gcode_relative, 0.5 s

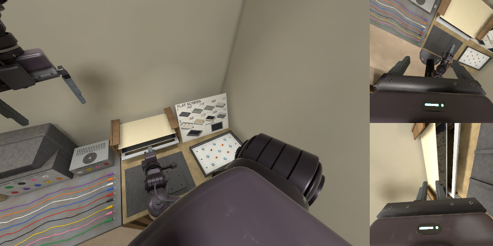R 474 -149 237, 86 -35 -38, -34 17 -92, 21. L 512 25 604, 0 0 -100, 0 -100 0, 110. Base. Head -43 47. Camera 114 -55 806, 50 -46 -73, -68 -73 0

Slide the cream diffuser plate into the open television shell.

T1 G91 G1 X1.2 Y3.3 Z1.0 A-0.8 B0.0 C0.7 S20.6
T2 G91 G1 X-0.3 Y-0.3 Z0.2
